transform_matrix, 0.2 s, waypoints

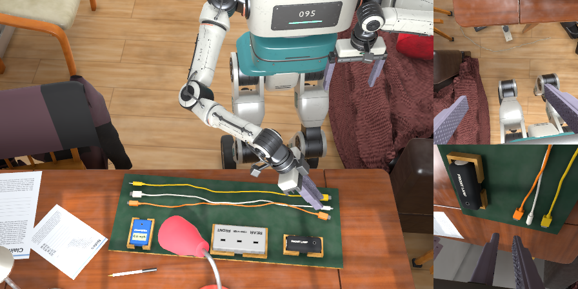R 623 -23 863, 31 57 -76, -94 28 -17, 22. L 300 120 986, 0 0 -100, 0 -100 0, 128. Base. Camera 1251 -366 2113, -56 5 -83, 9 100 0
right matrix: -0.114 -0.944 0.310 0.623 -0.771 0.281 0.572 -0.023 -0.627 -0.174 -0.759 0.863; gripper: 0.022
left matrix: 1.000 0.001 0.000 0.300 0.001 -1.000 0.000 0.120 0.000 0.000 -1.000 0.986; gripper: 0.128
base: 0.000 0.000 0.000

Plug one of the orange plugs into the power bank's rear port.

right matrix: -0.250 -0.922 0.297 0.618 -0.679 0.386 0.624 -0.014 -0.690 -0.045 -0.723 0.850
